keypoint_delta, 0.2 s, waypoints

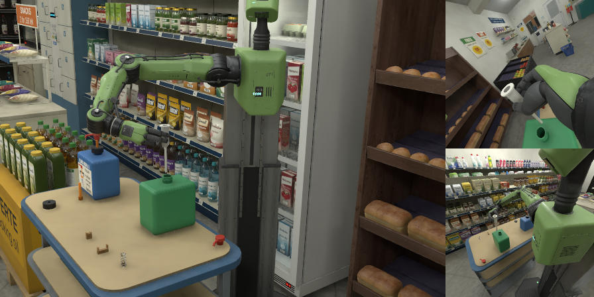R -188 458 1619, 82 35 46, 50 -4 -86, 19, tips 15 30 124, 24 64 125, 6 64 124, -10 43 55. Base. Camera 801, 1 29 96, 100 -2 0

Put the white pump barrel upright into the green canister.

R511509509501483504489487530t501514496i499492498m500495498r500499501 B500500500
